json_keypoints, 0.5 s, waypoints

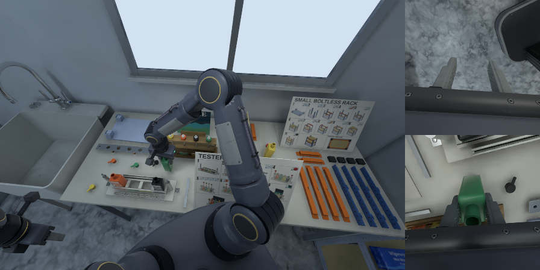R 447 -27 120, 0 -1 -100, 62 78 0, 36. L 298 402 183, 0 0 -100, -50 -86 0, 50. Base. Head -25 52. Camera 41 -30 799, 56 -26 -79, -42 -91 0
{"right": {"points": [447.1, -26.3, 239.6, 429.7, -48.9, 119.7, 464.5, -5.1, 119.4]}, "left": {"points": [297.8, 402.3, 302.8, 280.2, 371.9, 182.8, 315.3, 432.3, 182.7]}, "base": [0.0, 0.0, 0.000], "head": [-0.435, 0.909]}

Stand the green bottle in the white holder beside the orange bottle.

{"right": {"points": [444.5, 62.8, 259.6, 421.9, 58.6, 139.6, 467.3, 66.3, 139.6]}, "left": {"points": [297.9, 401.9, 302.9, 280.3, 371.5, 182.9, 315.4, 431.9, 182.8]}, "base": [0.0, -0.1, 0.000], "head": [-0.433, 0.909]}
